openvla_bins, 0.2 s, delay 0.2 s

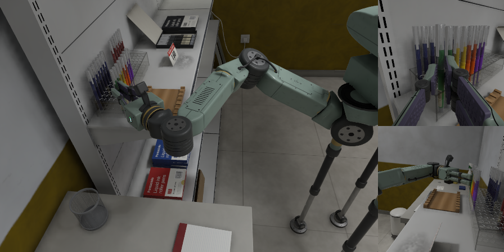R -188 -93 730, -66 -47 58, 74 -48 46, 10. Base. Camera 728, -7 -73 -68

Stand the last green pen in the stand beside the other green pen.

128 128 128 128 128 128 44 128 128 128
